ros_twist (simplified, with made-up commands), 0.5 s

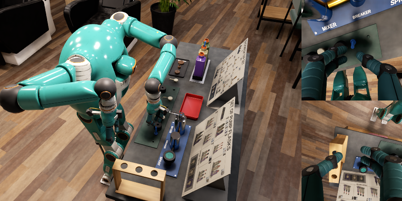R 269 -434 1092, 0 0 -100, -26 97 0, 36, tips 0 -27 145, 12 26 147, -12 26 147. L 359 -153 906, 6 3 -100, -37 -93 -5, 18, tips 0 18 145, 12 -17 147, -12 -17 146. Base. Camera 605 -985 1866, -23 69 -69, 95 31 0

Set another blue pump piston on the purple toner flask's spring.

right_twist: {linear: {x: 0.000, y: 0.000, z: 0.000}, angular: {x: 0.00, y: 0.00, z: 0.00}}
right_gripper: {position: 0.036}
right_thumb: {thumb_x: 0.000, thumb_y: 0.000, thumb_z: 0.000}
right_index: {index_x: 0.000, index_y: 0.000, index_z: 0.000}
right_middle: {middle_x: 0.000, middle_y: 0.000, middle_z: 0.000}
left_twist: {linear: {x: -0.002, y: -0.001, z: -0.076}, angular: {x: 0.00, y: 0.00, z: 0.00}}
left_gripper: {position: 0.018}
left_thumb: {thumb_x: 0.000, thumb_y: 0.000, thumb_z: 0.000}
left_index: {index_x: 0.000, index_y: 0.000, index_z: 0.000}
left_middle: {middle_x: 0.000, middle_y: 0.000, middle_z: 0.000}
cmd_vel: {linear: {x: 0.000, y: 0.000}, angular: {z: 0.000}}
